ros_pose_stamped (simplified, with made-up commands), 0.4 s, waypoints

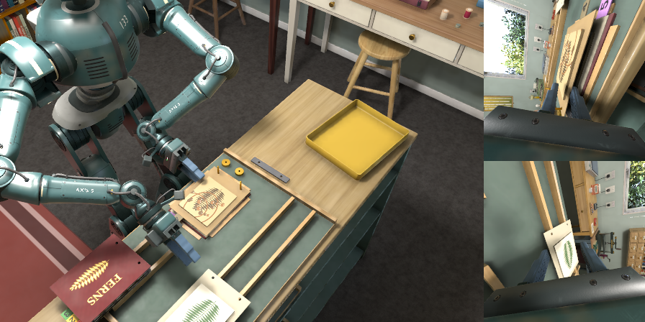R 652 -252 101, 87 0 -50, 50 0 87, 60. L 466 -32 51, 96 0 -29, -29 -1 -96, 24. Base. Camera 1084 -568 1085, -42 49 -76, 76 64 0
right_pose: {position: {x: 0.6518, y: -0.2522, z: 0.1012}, orientation: {x: 0.611, y: 0.613, z: 0.354, w: 0.354}}
right_gripper: {position: 0.0602}
left_pose: {position: {x: 0.4656, y: -0.0321, z: 0.0511}, orientation: {x: -0.571, y: 0.566, z: -0.420, w: 0.420}}
left_gripper: {position: 0.0242}
base: {forward: 0.0000, left: 0.0000, turn_left: 0.000}

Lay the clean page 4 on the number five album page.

right_pose: {position: {x: 0.6509, y: -0.2524, z: 0.1011}, orientation: {x: 0.611, y: 0.613, z: 0.354, w: 0.354}}
left_pose: {position: {x: 0.4637, y: -0.0322, z: 0.0415}, orientation: {x: -0.524, y: 0.517, z: -0.480, w: 0.477}}
left_gripper: {position: 0.0125}
base: {forward: 0.0000, left: 0.0001, turn_left: 0.000}
